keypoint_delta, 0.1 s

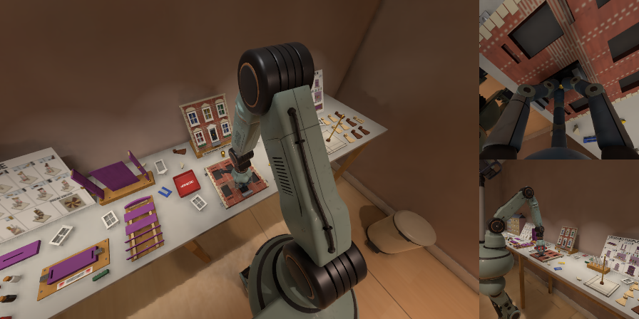R 10 704 412, 2 100 6, 55 -6 83, 5, tips 0 -8 146, 12 6 147, -9 5 147. Base. Camera 745, 0 78 63, 100 0 0

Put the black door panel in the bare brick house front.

R501491500502500504496501495t500503499i489497495m508499497 B500500500
